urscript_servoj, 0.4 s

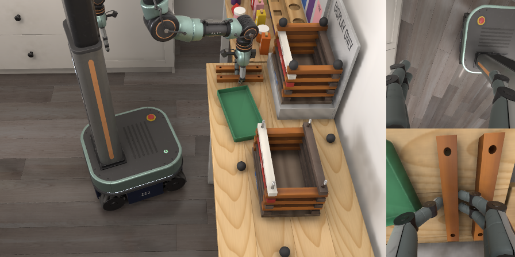R joints 2 7 76 7 -78 -72, 414 -288 818, 0 0 -100, 34 94 0, 23, tips 0 -20 146, 12 19 147, -12 20 146. L joints -41 8 68 13 -27 84, 0 301 677, 0 0 -100, 0 -100 0, 126, tips 0 75 145, 12 -74 147, -12 -74 147. Torso joints 916. Base. Camera -225 -1411 2044, 24 59 -77, 93 -36 1
servoj([0.0385, 0.1196, 1.3183, 0.1240, -1.3596, -1.2539]) # right
rq_move(209) # right
set_thumb([0.000, -0.020, 0.146]) # right
set_index([0.012, 0.019, 0.147]) # right
set_middle([-0.012, 0.020, 0.146]) # right
servoj([-0.7161, 0.1341, 1.1818, 0.2213, -0.4722, 1.4611]) # left
rq_move(0) # left
set_thumb([0.000, 0.075, 0.145]) # left
set_index([0.012, -0.074, 0.147]) # left
set_middle([-0.012, -0.074, 0.147]) # left
set_torso([0.916])
set_base([0.000, 0.000, 0.0000])

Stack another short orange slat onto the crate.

rq_move(248) # right
set_thumb([0.000, 0.004, 0.136]) # right
set_index([0.012, 0.001, 0.140]) # right
set_middle([-0.012, 0.003, 0.141]) # right
